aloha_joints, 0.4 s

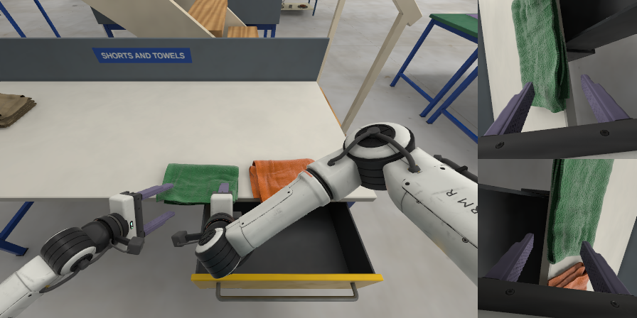R joints 76 -1 -120 107 -157 91 35, 435 43 831, 74 3 -67, 67 0 74, 79. L joints -19 48 -15 127 -156 38 -58, 435 213 829, 71 -35 -61, -65 1 -76, 78. Torso joints 390. Base. Head 0 49. Camera 148 0 1356, 65 0 -76, 0 -100 0
[-0.328, 0.829, -0.262, 2.210, -2.728, 0.658, -1.013, 0.61, 1.327, -0.021, -2.100, 1.860, -2.732, 1.585, 0.610, 0.62, 0.390, 0.000, 0.000, 0.000, -0.001, 0.860]

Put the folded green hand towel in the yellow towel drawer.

[-0.258, 0.740, -0.314, 2.128, -2.738, 0.665, -1.077, 0.61, 1.305, -0.012, -2.127, 1.786, -2.760, 1.511, 0.601, 0.62, 0.391, 0.000, 0.000, 0.000, -0.001, 0.861]
